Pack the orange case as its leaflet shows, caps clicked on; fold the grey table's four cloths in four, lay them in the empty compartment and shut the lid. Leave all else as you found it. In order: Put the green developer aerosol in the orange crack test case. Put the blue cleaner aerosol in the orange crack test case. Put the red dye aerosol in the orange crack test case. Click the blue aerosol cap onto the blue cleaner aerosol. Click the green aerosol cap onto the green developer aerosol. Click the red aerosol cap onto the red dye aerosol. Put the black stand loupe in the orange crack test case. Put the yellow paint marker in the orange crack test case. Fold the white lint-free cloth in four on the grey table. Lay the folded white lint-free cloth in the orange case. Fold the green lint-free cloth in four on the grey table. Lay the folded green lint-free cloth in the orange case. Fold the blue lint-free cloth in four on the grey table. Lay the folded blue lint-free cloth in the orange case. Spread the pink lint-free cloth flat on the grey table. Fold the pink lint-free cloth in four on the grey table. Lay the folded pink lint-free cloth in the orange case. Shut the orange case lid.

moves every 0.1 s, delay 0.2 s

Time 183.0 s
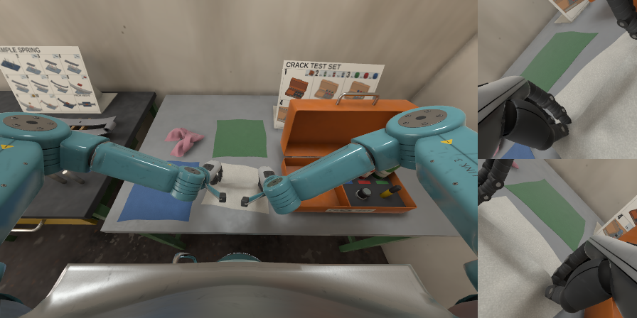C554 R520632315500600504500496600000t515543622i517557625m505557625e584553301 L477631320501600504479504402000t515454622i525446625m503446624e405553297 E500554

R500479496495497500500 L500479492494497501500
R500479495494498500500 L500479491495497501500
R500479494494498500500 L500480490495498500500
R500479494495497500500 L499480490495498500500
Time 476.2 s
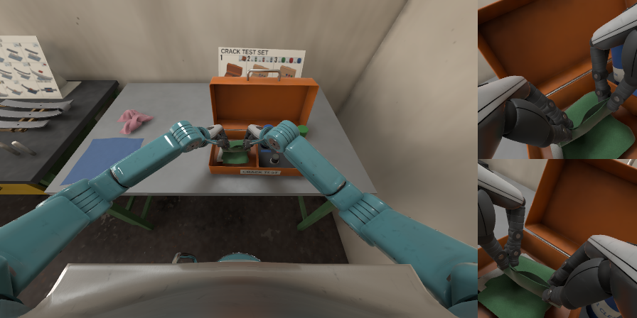C554 R505621353464593504489492599000t515538625i519551626m505551626e575594276 L485621353536593504491508401000t516460625i525451625m504449625e410585280 E500554

R500514488 L500514489
R500513490499500500500 L500514490499500500500
R500511492499500500500 L500511492499500500500
R500508495499500500500 L500508494
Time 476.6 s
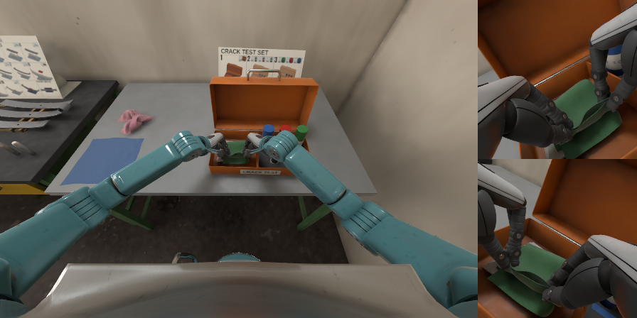C554 R505627348464593502489494599000t515538625i519551626m505551626e576597272 L485627348536593502490506401000t516460625i525451625m504449625e409588276 E500554

R501504497
L499501499
Le498497502
hold
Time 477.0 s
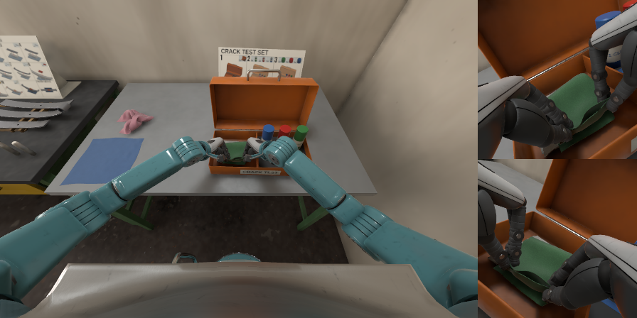C554 R505630346464593501489495599000t515538625i519551626m505551626e576598269 L485630346536593502490506401000t516460625i525451625m504449625e409589274 E500554

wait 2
L500500500
R500500500t502521492i501486494m499493496 Lt501479492i495511495m500506497
Rt501509496i501496498m499502498 Lt500491496i496502498m500498499
Rt500496498i501509500m500511499 Lt500506499i497490500m500489500
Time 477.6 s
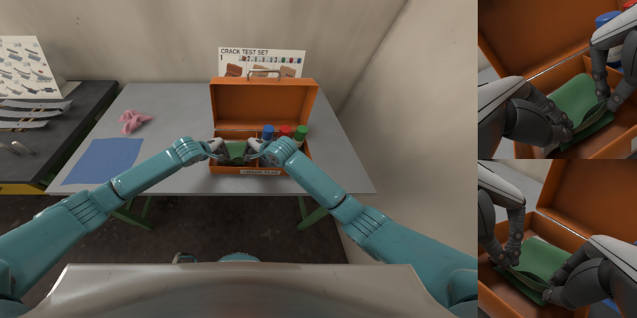C554 R505630346464593501489495599000t515538625i519551626m505551626e576598269 L485630346536593502490506401000t516460625i525451625m504449625e408589275 E500554

Rt498491499i499512500m500513500 Lt500511499i499487500m500487500
Rt499489500i500514500m500513501 Lt501513499i499486499m500488500
Rt499493501i500508500m500506501 Lt500508500i499491500m500495500
Ri500503500m500501500 Lt500503500i499497500
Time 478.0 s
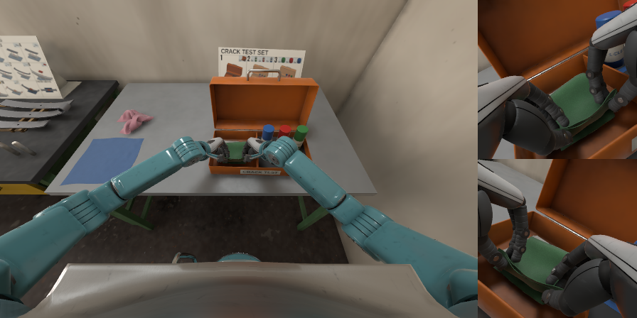C554 R505630346464593501489495599012t515533624i521560626m504561625e576598269 L485630346536593502490506401011t515466624i522441625m504438625e408589275 E500554

Ri500499500
R500499500t500501500 L500499500t500499500
R500497499 L500497499
R500494499 L500494498
R500492498 L500492498
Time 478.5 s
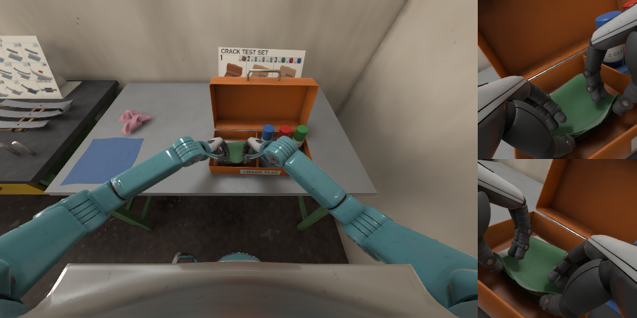C554 R505630346464593501489495599020t515529625i521564626m504564625e576598269 L485630346536593502490506401021t515471624i521435625m504435625e408589275 E500554

R500490497 L501490498
R500487497 L500488497499500500500
R501483497499500500500 L501484496
R501478496 L501479496499500500500
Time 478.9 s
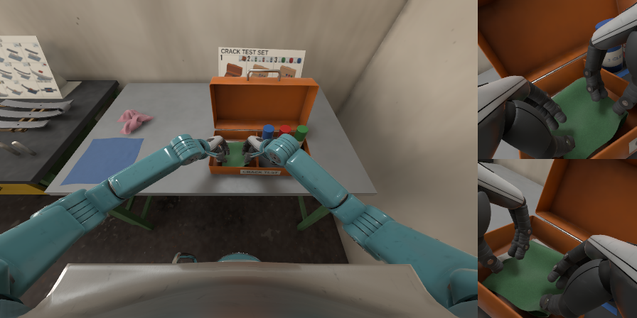C554 R505626345464593501489495599020t515530625i521564626m504564625e576598270 L485626345536593502490506401020t515471624i521435625m504435625e407588275 E500554

R503475493498500498500t500495500i500505500m500505500e505494508 L500476494499499501500t500507500i500494500m500494500
R507476488498501496500t500489500i500511500m500510500e507493508 L496476490498499503500t500512500i500488500m500488500
R512479482498502492500t500488500i500512500m500512500 L493479484498498507500t500511500
R517483477498503489500m500508500 L489482478498497510500t500507500
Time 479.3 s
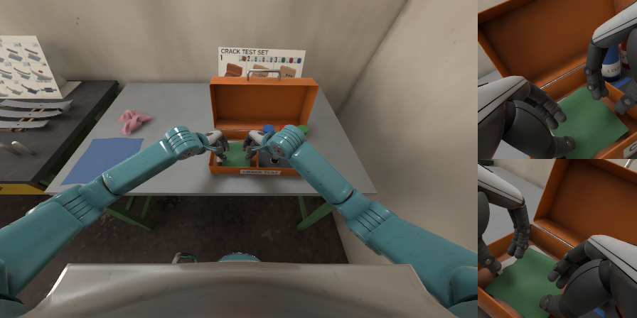C554 R506617343466594500489497599024t515527625i521567626m504567625e578596272 L485617343535594501491504401026t515474624i521432625m504432625e406586276 E500554

R519486474497503487500 L486485473497497513500
R520488472497503487500 L485487471497497514500e497491507
R520488474497504487500 L485488473497497514500
R518489475497503488500 L486489474497497513500
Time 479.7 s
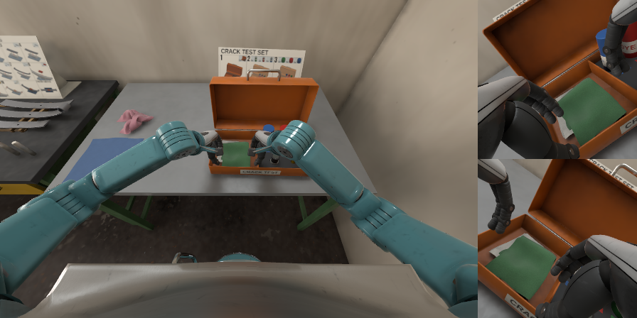C554 R514610333481598498493501600044t515517625i521577626m504577625e581594273 L480610333520598499495500400044t515483624i521424625m504423625e404583278 E500554

R515490479498503489500 L488490478497497511500
R512493483498502491500 L491492482498498509500
R508496489498501494500 L494495489498499506500
hold
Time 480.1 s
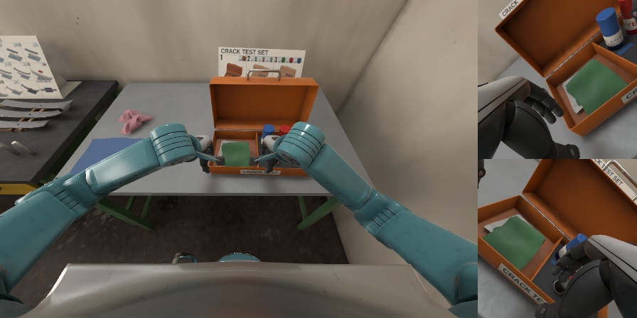C554 R522605323496600496499504600045t515517625i521577626m504577625e582593275 L473605323504600496500496400045t515483624i521424625m504423625e404581281 E500554

L500500499
L500500500
hold
Rt500498500i500502500m500502500 L500500500t500503500i500497500m500497500
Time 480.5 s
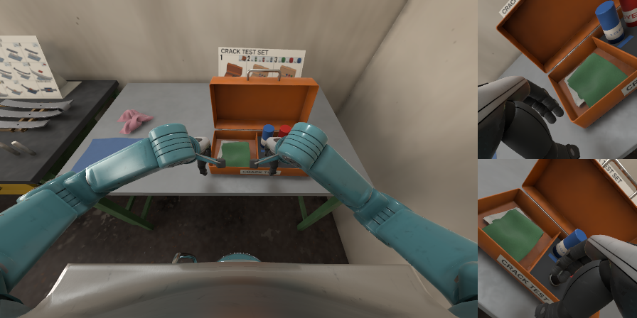C554 R524605321500600495499505600045t515517625i521577626m504577625e582592275 L472604320500600495500495400045t515483624i521424625m504423625e405580282 E500554

R497502501500500502500t500493500i500507500m500507500 L502502501500500498500t500508500i500492500m500492500
R494504502499499504500t500487500i500512500m500512500 L504505502499501496500t500513500i500487500m500487500
R491506502499498506500t500484500i500516500m500516500 L507508503499501494500t500517500i500484500m500484500
R489508502499498507500t500486500i500513500m500513500 L509509503499502492500i500487500m500487500
R487510503498498508500 L510511504498503491500i500493500
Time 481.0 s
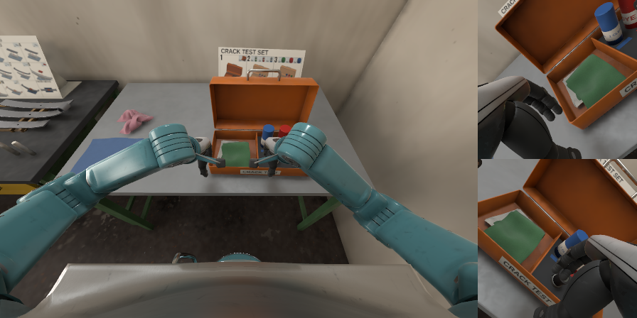C554 R522605321497600494499506600058t515511625i521584626m504584625e582593275 L473605321503600494499494400059t515490624i521416625m504416625e404581281 E500554

R485511504498498509500 L510512504498503490500
R485511504498497509500 L511512505498502490500
R486511504499497509500 L511512504498502490500
R486511504499498510500 L511512504498503489500
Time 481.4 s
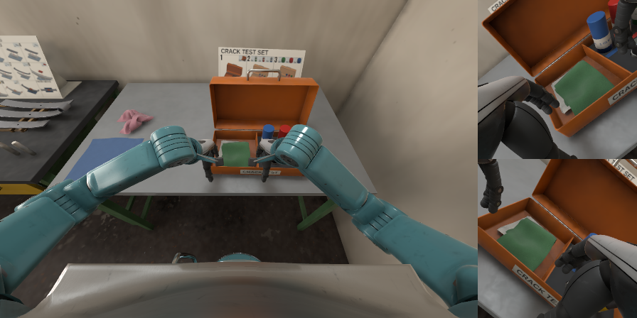C554 R516609322486599491495508600084t515497625i521596626m504596625e581595272 L478610322515598491495492400085t515503624i521403625m504403625e403583278 E500554

R485511504498498510500 L511512505499503489500
R485511504498498510500 L510513504499503490500
R486512504498497509500 L509515504498502491500
R489514504499498507500 L506516503499501494500e498503494
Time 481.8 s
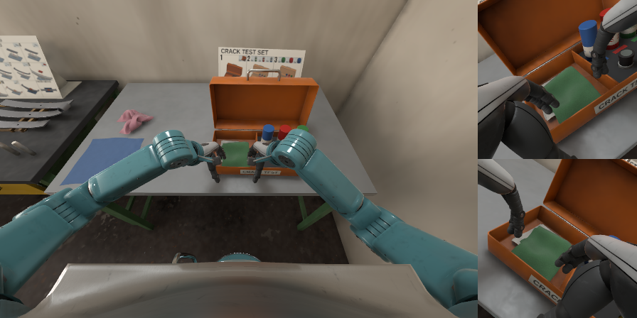C554 R510614324473596488490510599085t515497625i521596626m504596625e580597269 L483615324529595488490490401085t515503624i521403625m504403625e402586274 E500554

R492517503499499505500 L503518501
R496519501500500503500 L501519501
R498521500 L501519501
R500521501 L500518500
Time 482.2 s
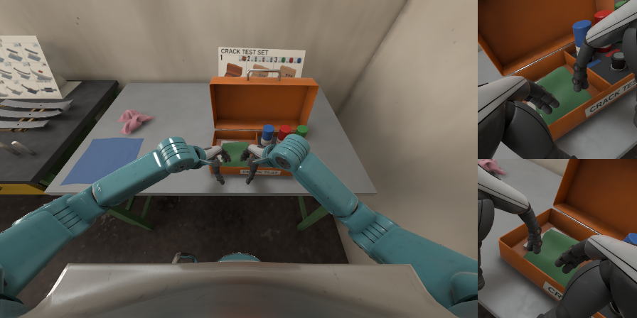C554 R504620325464592485486511598085t515497625i521596626m504596625e579599266 L486621325537592485487490401085t515503624i521403625m504403625e402588271 E500554

R500520501 L500517500
R500517500 L500514500
R500514500 L500512500
R500512500 L500511500
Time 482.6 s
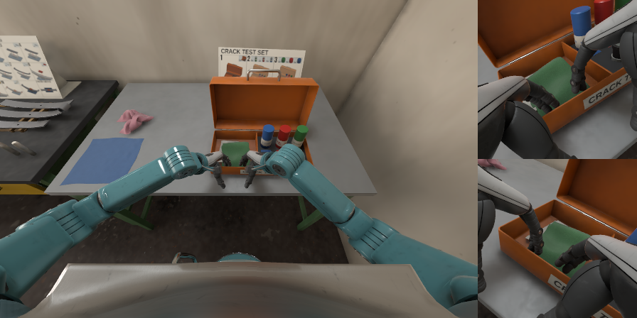C554 R504628326463592485486511598085t515497625i521596626m504596625e579601262 L486629326537592486487490401085t515503624i521403625m504403625e403590269 E500554

R500511500 L500510500
R500509500 L500508500
R500506500 L500506500
R500503500
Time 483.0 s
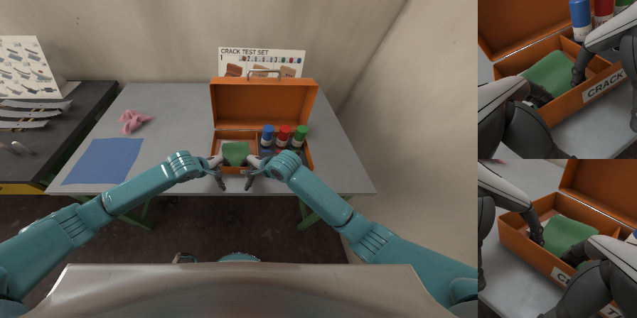C554 R504634326463592485486510598085t515497625i521596626m504596625e579602261 L486634326537592486487490401085t515503624i521403625m504403625e404591267 E500554

hold
Rm500501500
hold
Lm501500500
hold
R500501502 L500501502
R500501504m500502500 L500501504
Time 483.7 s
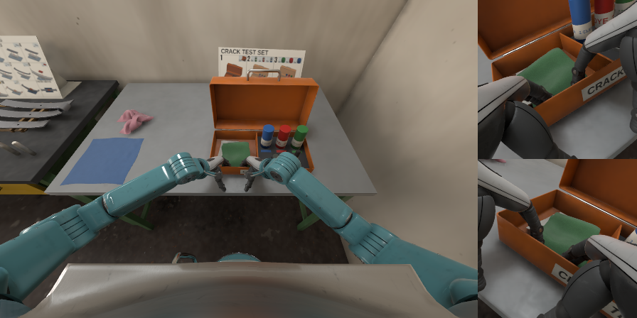C554 R504635326463592485486510599085t515497625i521596626m504596625e579602260 L486635326537592486487490401085t515503624i521403625m504403625e404592267 E500554

R500501505e502497506 L500500505
R500501506e502497507 L500500506m499499501
R501501507e500497506 L500500507
R500501507e498498504 L500501508
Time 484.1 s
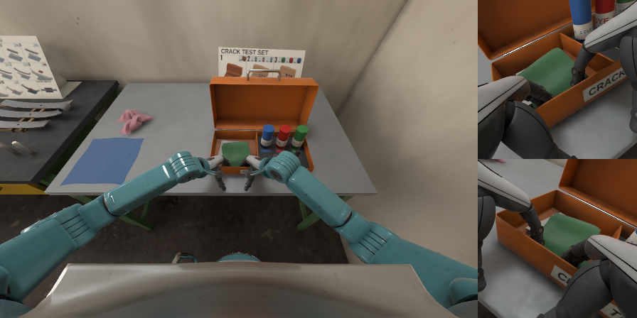C554 R504635327463592485486510598085t515497625i521596626m504596625e579602261 L486635327537592486487490401084t515503624i521403625m505404625e404592268 E500554

R500501508e497498504 L500501508m499498500
R500501507 L500501507
R500501506m500503501 L500501506m499497500
R500501506 L500501505
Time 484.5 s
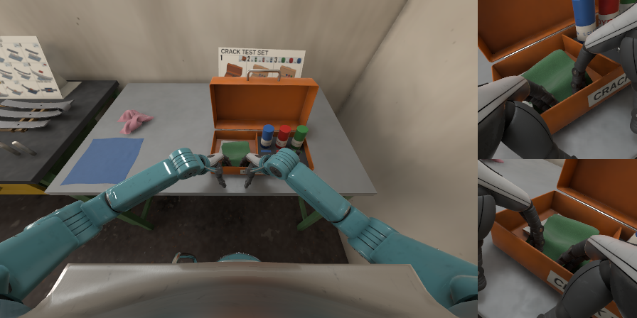C554 R504635330463592485486510598085t515497625i521596626m504596625e578601263 L486635330537592486487490401084t515503624i521403625m504405626e405591269 E500554

R500501505 L500501505
R500501503 Lm499497500
Rm499503500
hold
